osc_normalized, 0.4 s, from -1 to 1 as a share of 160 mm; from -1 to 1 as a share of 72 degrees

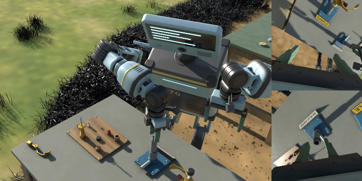R 458 -3 987, 0 0 -100, 72 70 0, 45. L 460 258 1165, 0 0 -100, 0 -100 0, 110. Base. Camera 1371 334 1914, -74 -35 -58, -43 90 2

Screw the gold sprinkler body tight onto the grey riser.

[0.009, -0.378, 0.112, -0.004, -0.006, 0.267, 0.13, 0.000, 0.000, 0.000, 0.000, 0.000, 0.000, -1.00, 0.000, 0.000, 0.000]
